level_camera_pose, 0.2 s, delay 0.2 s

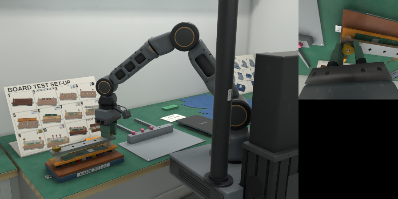R -160 416 1104, 0 100 0, -50 0 -87, 29. Base. Camera 1322, 0 25 97, 100 1 0
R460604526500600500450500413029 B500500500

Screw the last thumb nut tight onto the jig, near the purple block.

R460604526500600500403500476020
